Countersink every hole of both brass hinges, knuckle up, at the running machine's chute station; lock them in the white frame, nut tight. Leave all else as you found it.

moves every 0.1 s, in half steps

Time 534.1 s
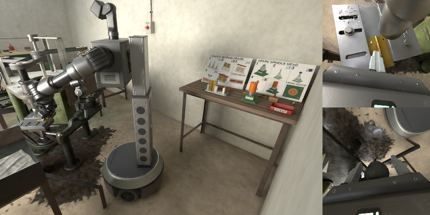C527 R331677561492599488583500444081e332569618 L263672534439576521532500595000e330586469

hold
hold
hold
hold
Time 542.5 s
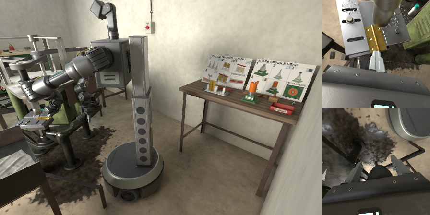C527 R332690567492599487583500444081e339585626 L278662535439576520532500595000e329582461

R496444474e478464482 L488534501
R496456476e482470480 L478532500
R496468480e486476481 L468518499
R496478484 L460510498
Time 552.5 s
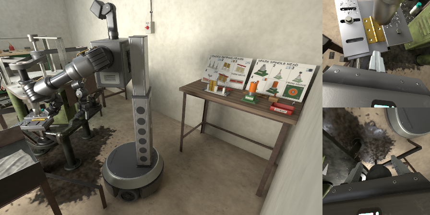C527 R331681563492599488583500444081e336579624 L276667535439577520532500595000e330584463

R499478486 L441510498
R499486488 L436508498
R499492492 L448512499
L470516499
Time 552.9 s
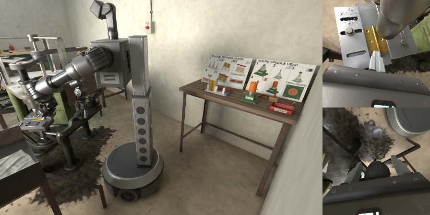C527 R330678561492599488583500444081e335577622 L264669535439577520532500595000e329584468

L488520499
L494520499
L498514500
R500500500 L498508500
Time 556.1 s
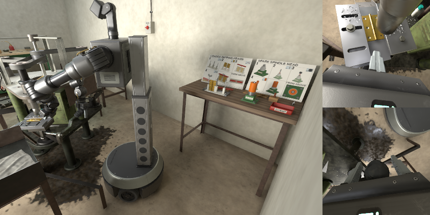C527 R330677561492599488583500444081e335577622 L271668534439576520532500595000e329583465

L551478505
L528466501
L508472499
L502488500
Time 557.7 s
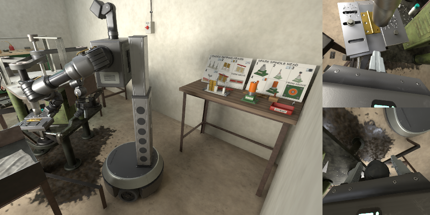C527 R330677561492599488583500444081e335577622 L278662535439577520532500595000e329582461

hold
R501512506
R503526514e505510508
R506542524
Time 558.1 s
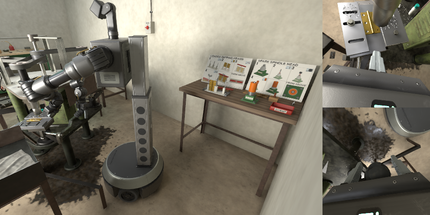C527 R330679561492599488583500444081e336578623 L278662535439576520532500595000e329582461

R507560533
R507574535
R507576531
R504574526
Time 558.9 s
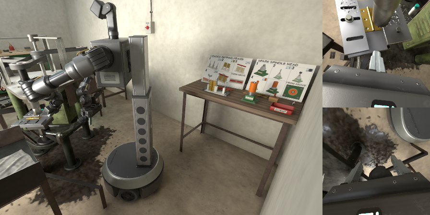C527 R332702570492599488583500444081e343591625 L278662535439576520532500595000e329582461

R500530504
R500522502
R500520502
R500522500
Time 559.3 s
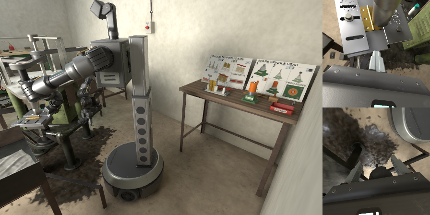C527 R332705570492599488583500444081e344593624 L278662535439576520532500595000e329582461

R500522500
R500522500
R500522502
R502524502
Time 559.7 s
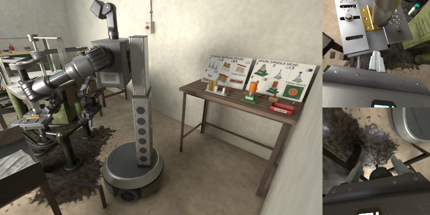C527 R332707570492599488583500444081e344594624 L278662535439576520532500595000e329582461

R502526502
R502528502
R500528500
hold
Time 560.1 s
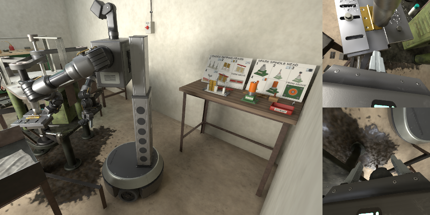C527 R332709571492599487583500444081e345596623 L278662535439576520532500595000e329582461

hold
hold
R502518502
hold
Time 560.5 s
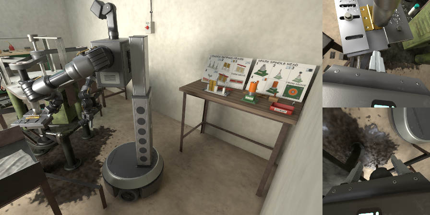C527 R332709571492599487583500444081e345596623 L278662535439576520532500595000e329582461

hold
hold
hold
R502510500
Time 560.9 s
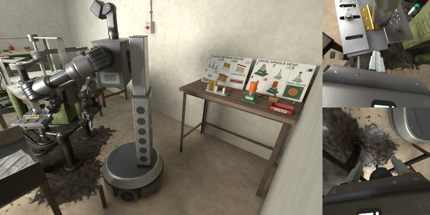C527 R332709571492599487583500444081e345596623 L278662535439576520532500595000e329582461

R500500500
R500486498
R500470496
R499450492e480466506
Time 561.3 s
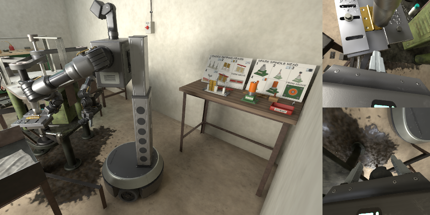C527 R332705570492599487583500444081e344594625 L278662535439576520532500595000e329582461

R499436486e474456504
R496430482e474454501
R496430478 L498504500
R496436476 L494518501
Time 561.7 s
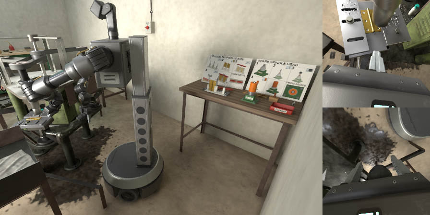C527 R332690567492599488583500444081e339584626 L278662535439576520532500595000e329582461

R496444474 L488534501
R496456478 L470530499
R496466480 L449516497
R497478486 L427506493
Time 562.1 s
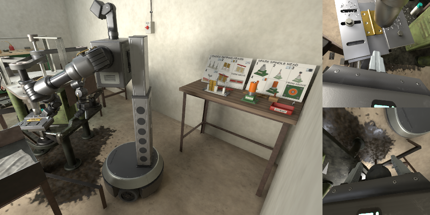C527 R331680562492599488583500444081e336579623 L272667534439577520532500595000e329584464

R497482488 L413506494
R497470492e489476495 L415506492
R500452498e486462501 L429506495
R502430504 L455510494
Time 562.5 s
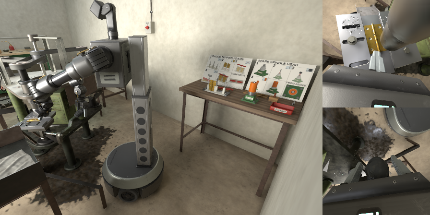C527 R330674561492599488583500444081e334574623 L256669533439577520532500595000e328583472

R505414510500498500500 L476514496
R504406526500492500500 L492518499
R506412544500486500500 L496518500
R506432566500476500500e511438569 L500514502
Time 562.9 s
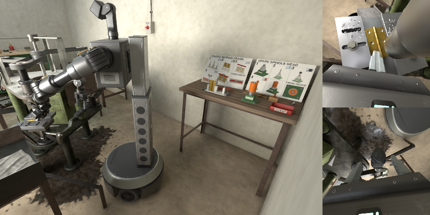C527 R331658564492599488585500447081e332562630 L253671533439577520532500595000e329585476

R508456582502468498500e520448582 L504508502
R506476588502466498500 L518508502
R506484582500468498500 L536510503
R504488564500474500500 L551508503
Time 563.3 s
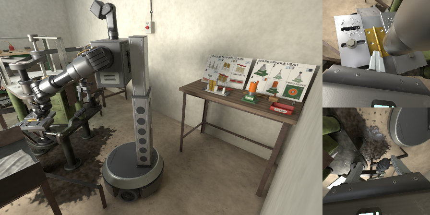C527 R333649582495599486595500468081e338554646 L255672533438576520531500595000e330585474

R504490544500482500500 L557510505
R502496522500490500500 L559510504
L557510505
L553510505
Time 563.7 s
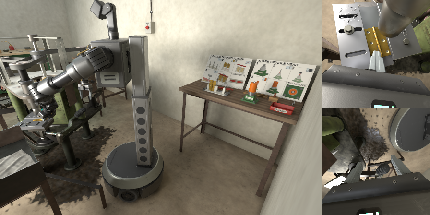C527 R333648587496599486597500476081e341553652 L266672535438576521531500595000e330586468

L545510504
L530510501
L514506501
L498494498
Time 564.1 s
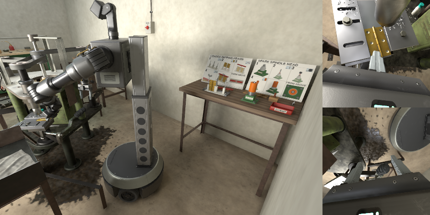C527 R333648587496599486597500476081e341553652 L271672535438576521531500595000e331587466

L482482498
L453480494
L435490494
L441504494
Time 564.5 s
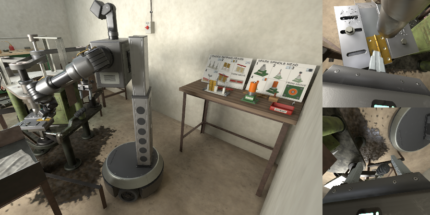C527 R333648587496599486597500476081e341553652 L264669534439576520532500595000e329584468

L461512496
L482516498
L494518499
L498512500
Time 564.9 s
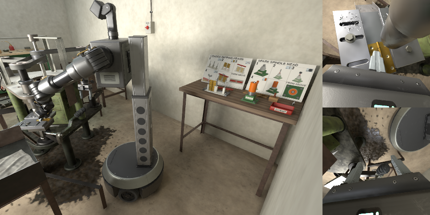C527 R333648587496599486597500476081e341553652 L258672534439577520532500595000e330586472

hold
hold
L500508498
hold
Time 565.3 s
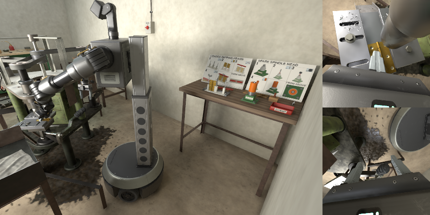C527 R333648587496599486597500476081e341553652 L258672534439576521532500595000e330586472

hold
hold
hold
hold
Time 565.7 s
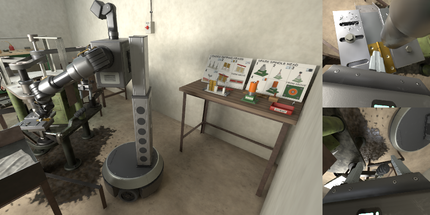C527 R333648587496599486597500476081e341553652 L258672534439576521532500595000e330586472

hold
hold
hold
hold
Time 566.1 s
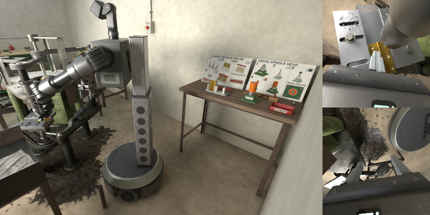C527 R333648587496599486597500476081e341553652 L258672534439576521532500595000e330586472

hold
hold
hold
L510508499
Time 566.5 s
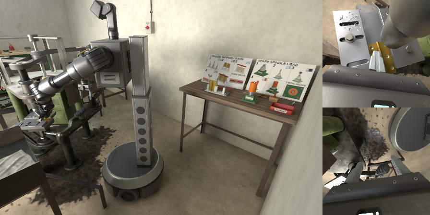C527 R333648587496599486597500476081e341553652 L258672534439576521532500595000e330586472

L522508502
L536510503
L540510502e501498486
L538510502e501498488
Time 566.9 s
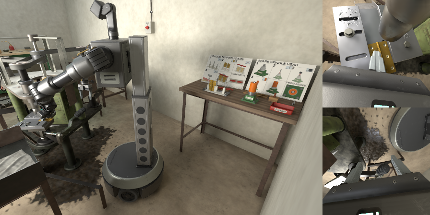C527 R333648587496599486597500476081e341553652 L263672534438576521531500595000e330586470

L532508503
L522508502
hold
hold
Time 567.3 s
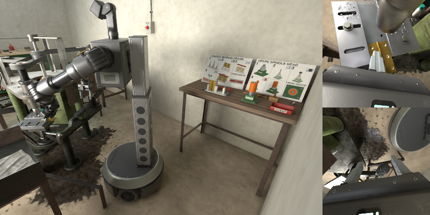C527 R333648587496599486597500476081e341553652 L267672535438576521532500595000e330586468

hold
hold
hold
hold
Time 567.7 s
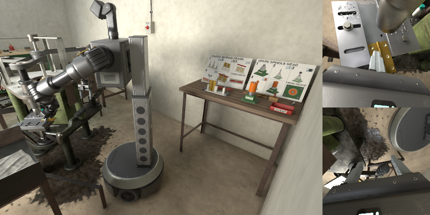C527 R333648587496599486597500476081e341553652 L267672535438576521532500595000e330586468

hold
hold
hold
hold
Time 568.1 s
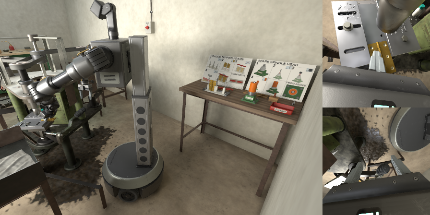C527 R333648587496599486597500476081e341553652 L267672535438576521532500595000e330586468

hold
hold
hold
hold
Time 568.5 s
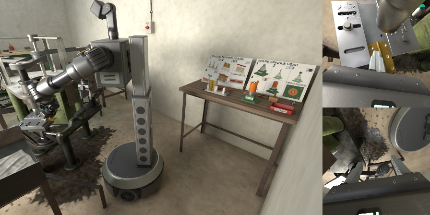C527 R333648587496599486597500476081e341553652 L267672535438576521532500595000e330585468

L510490499
L518474500500498498540
L527468507500486498540
L537478512500472496540
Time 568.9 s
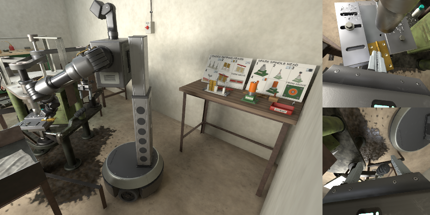C527 R333648587496599486597500476081e341553652 L270668535438576518528500596009e329584466

L544490518500464496540
L544496518500460496540
L544500516498460496538
L540500516498462498500
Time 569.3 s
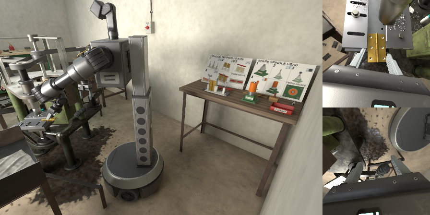C527 R333648587496599486597500476081e341553652 L279667538438578502503499600067e332591474

L533500513498470498500
L525500510500478498500
hold
hold
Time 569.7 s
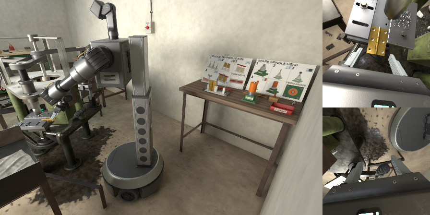C527 R333648587496599486597500476081e341553652 L284667541439579493488500599076e336596481

hold
L500500500
hold
hold
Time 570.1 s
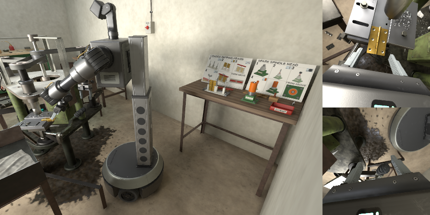C527 R333648587496599486597500476081e341553652 L284667540439579492488500599076e336596481

hold
hold
hold
hold
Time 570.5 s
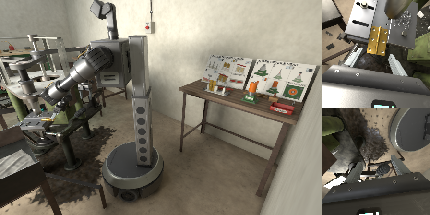C527 R333648587496599486597500476081e341553652 L284667540439579492488500599076e336596481

hold
hold
hold
hold
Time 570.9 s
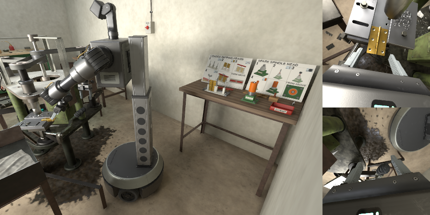C527 R333648587496599486597500476081e341553652 L284667540439579492488500599076e336596481

hold
hold
L490512499500498500500
L480526498
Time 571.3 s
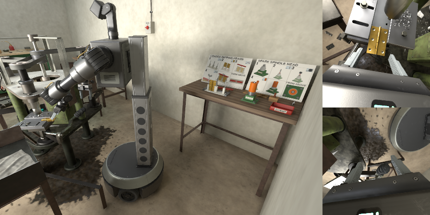C527 R333648587496599486597500476081e341553652 L284667540439579492487500599076e336596481

L476532498
L478530498
L480526498500498502500
L484522498
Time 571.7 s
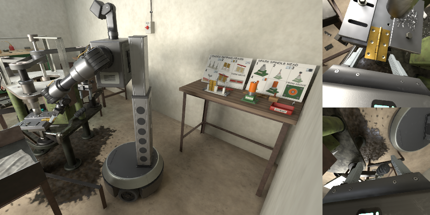C527 R333648587496599486597500476081e341553652 L278674540439579491486500599076e336595484

L492512501500500500500
L496504500
hold
L500500498500500500496
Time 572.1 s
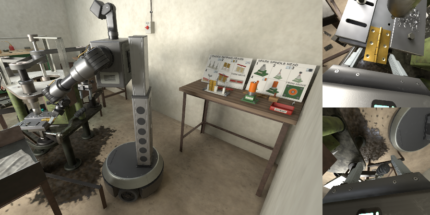C527 R333648587496599486597500476081e341553652 L277675540439579491486500599076e336595486

hold
L500500500500500500496
L500500500500500500496
L500498500500500500496
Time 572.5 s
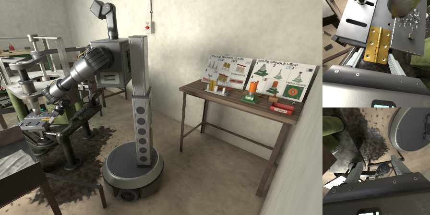C527 R333648587496599486597500476081e341553652 L277675540439579491486500599069e336595486

L500498500500500500496
L500500500500500500496
L500500500500500500496
L502500500500500500496
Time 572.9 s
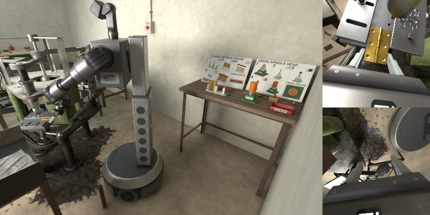C527 R333648587496599486597500476081e341553652 L277675540439579491486500599062e336595486

L502500500500500500496
hold
L500500500500500500496
L500500500500500500505
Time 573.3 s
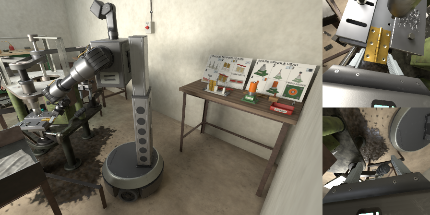C527 R333648587496599486597500476081e341553652 L277675540439579491486500599062e336595486

hold
hold
hold
hold
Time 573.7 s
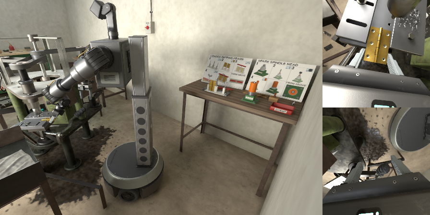C527 R333648587496599486597500476081e341553652 L277675540439579491486500599062e336595486

hold
hold
R505486510496500500460 L502484500500502500500
R512470519492500503460 L504470500500504500500
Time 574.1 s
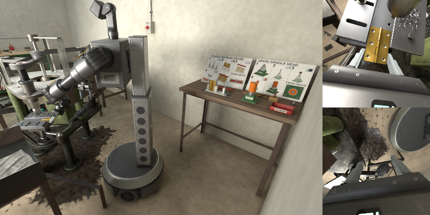C527 R333648588496599485597500476081e341552653 L278675540439579491487501599062e336595485

R521448534484500504460 L512458497500508502500
R528436539478500504467 L524458496500514502500
R528428539474504501500e586464598 L539462492500522500500
R525430526473508495500 L551468491500528500500
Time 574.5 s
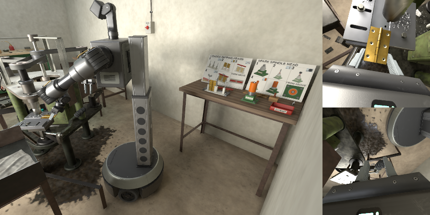C527 R338636595494596472597499475040e354547670 L282667539438579497496500600061e334593477

R512446503474516484500 L565470488500534500500
R502468480480520478500 L573468487500540500500
R493484467483522473500 L575468487500542500500
R490490463485522473500 L569468489502542502500
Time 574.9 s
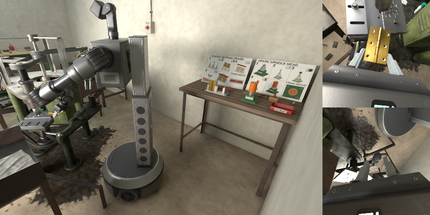C527 R339628593502591459592482465040e360544675 L295660537439578513521500598062e333591463

R490490463485522473500 L562470494507540505500
R492488463485522473500 L552470499511538509500
R492488463486522475500 L544470502513538511500
R490488463486522475500 L540470502515538513500
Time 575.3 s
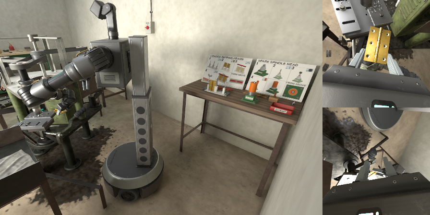C527 R337626586511585449581462454040e357546673 L306655536441574533546497589062e332583449

R488490463486522475500 L538470500515538513500
R488488461485522473500 L540468500517538514500
R490488461485522473500e493516491 L538468502517538514500
R490488463483524473500e493518493 L540468502517536514500
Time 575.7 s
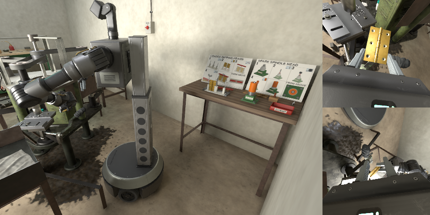C527 R335624578517577439565444448040e355550671 L314649537447565555568494573062e335580437

R488488463483524473500 L540468500515536515500
R486486463486522475500 L542468500515536515500
R488488463486522475500 L542470500517538514500
R488488463486522475500 L540470500517538512500
